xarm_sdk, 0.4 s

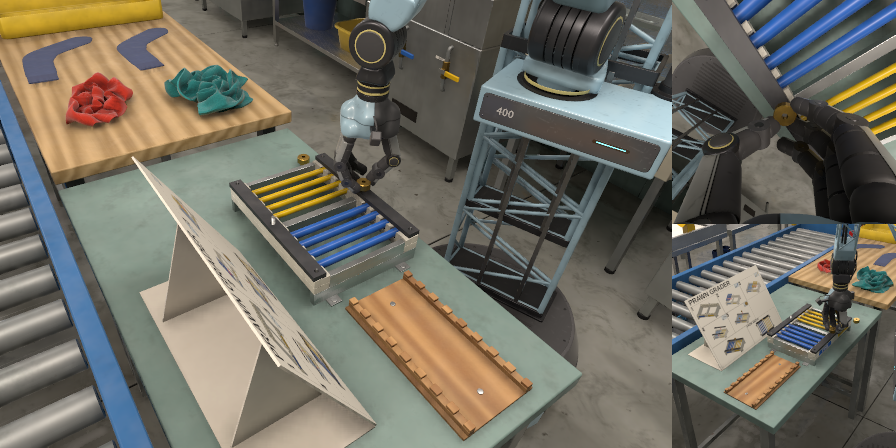R 394 -244 855, 0 0 -100, 58 -81 0, 9, tips 0 -17 174, 30 17 178, 0 16 178, -30 1 173. Base. Camera 1130 180 1415, -65 -43 -63, -58 81 5
arm.set_servo_cartesian([393.6, -244.3, 854.7, 180.0, 0.1, 35.6])
arm.set_gripper_position(53)
arm.move_thumb(0.0, -17.0, 174.4)
arm.move_index(30.3, 16.6, 177.7)
arm.move_middle(0.0, 15.8, 177.8)
arm.move_ring(-30.3, 1.0, 172.6)
base.move(0.0, 0.0, 0.0)

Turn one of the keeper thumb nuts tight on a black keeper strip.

arm.set_servo_cartesian([394.8, -232.6, 855.4, 179.9, 0.0, -12.2])
arm.set_gripper_position(0)
arm.move_thumb(0.0, 4.5, 163.7)
arm.move_index(30.3, 2.1, 172.1)
arm.move_middle(0.0, 1.6, 171.9)
arm.move_ring(-30.3, 1.1, 172.4)
base.move(0.2, 0.0, 0.0)
